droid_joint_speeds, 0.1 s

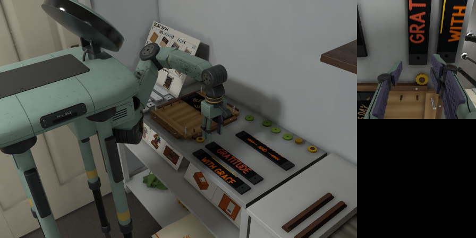R joints -43 111 68 128 60 93 0, 520 -153 69, 0 1 -100, -100 0 0, 52. Torso joints 569. Base. Camera -187 -972 848, 46 70 -55, 81 -58 -5

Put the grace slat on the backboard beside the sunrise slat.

[0.75, 0.03, 0.03, -0.08, 0.01, -0.01, -0.67, 0.56, -0.010, 0.000, 0.000, 0.00]
